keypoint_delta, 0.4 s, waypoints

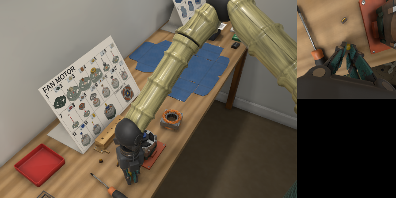R -58 898 580, -1 100 0, 94 1 35, 12. Camera 921, 0 68 74, 100 0 0

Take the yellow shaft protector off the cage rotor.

R500500500475499491524500509
